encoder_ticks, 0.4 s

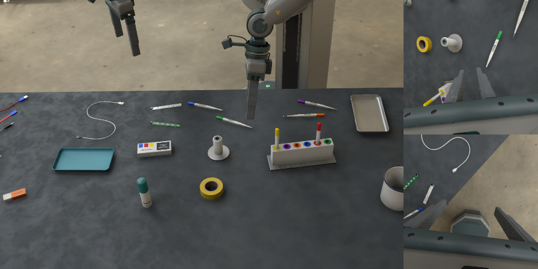R joints 111 -5 -97 50 -68 97 -125, 684 91 163, 0 0 -100, 0 -100 0, 128. L joints -9 133 -8 120 99 -47 4, 506 536 86, 29 20 -94, -48 -81 -32, 30. Torso joints 528. Camera 1103 1466 1046, -31 -66 -68, -86 49 -9
3313,1989,945,2619,1271,3149,631,128,1946,3557,1961,3416,3175,1513,2090,30,528

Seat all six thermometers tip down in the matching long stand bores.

3312,1989,946,2620,1271,3149,632,128,1740,3592,2184,3329,3265,1315,1976,30,529
